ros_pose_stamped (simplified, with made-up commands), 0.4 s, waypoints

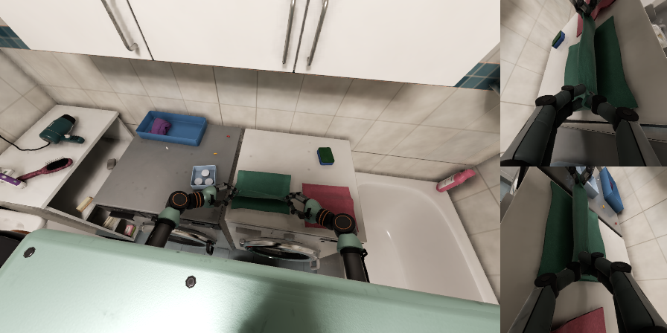R 436 -104 920, 51 71 -50, 70 0 72, 0, tips 0 -1 144, 12 0 144, -12 10 148. L 435 131 920, 52 -70 -49, -70 -1 -72, 0, tips 0 9 145, 12 -5 148, -12 -6 147. Base. Head 9 57. Camera 121 11 1640, 53 8 -84, 15 -99 0
right_pose: {position: {x: 0.4355, y: -0.1040, z: 0.9196}, orientation: {x: 0.496, y: 0.709, z: 0.502, w: 0.005}}
right_gripper: {position: 0.0000}
right_thumb: {thumb_x: 0.0000, thumb_y: -0.0007, thumb_z: 0.1438}
right_index: {index_x: 0.0115, index_y: 0.0002, index_z: 0.1444}
right_middle: {middle_x: -0.0115, middle_y: 0.0100, middle_z: 0.1476}
left_pose: {position: {x: 0.4351, y: 0.1307, z: 0.9203}, orientation: {x: -0.500, y: 0.704, z: -0.504, w: 0.008}}
left_gripper: {position: 0.0000}
left_thumb: {thumb_x: 0.0000, thumb_y: 0.0087, thumb_z: 0.1455}
left_index: {index_x: 0.0115, index_y: -0.0048, index_z: 0.1478}
left_middle: {middle_x: -0.0115, middle_y: -0.0057, middle_z: 0.1471}
base: {forward: 0.0000, left: 0.0000, turn_left: 0.000}
head: {pan: 0.149, tilt: 1.001}

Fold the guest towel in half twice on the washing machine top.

right_pose: {position: {x: 0.4351, y: -0.1040, z: 0.9212}, orientation: {x: 0.497, y: 0.709, z: 0.501, w: 0.004}}
right_gripper: {position: 0.0005}
right_thumb: {thumb_x: 0.0000, thumb_y: 0.0234, thumb_z: 0.1272}
right_index: {index_x: 0.0115, index_y: -0.0164, index_z: 0.1346}
right_middle: {middle_x: -0.0115, middle_y: -0.0151, middle_z: 0.1343}
left_pose: {position: {x: 0.4342, y: 0.1308, z: 0.9208}, orientation: {x: -0.500, y: 0.704, z: -0.504, w: 0.008}}
left_thumb: {thumb_x: 0.0000, thumb_y: -0.0204, thumb_z: 0.1277}
left_index: {index_x: 0.0115, index_y: 0.0197, index_z: 0.1332}
left_middle: {middle_x: -0.0115, middle_y: 0.0176, middle_z: 0.1339}
base: {forward: -0.0003, left: 0.0006, turn_left: 0.000}
head: {pan: 0.147, tilt: 1.000}
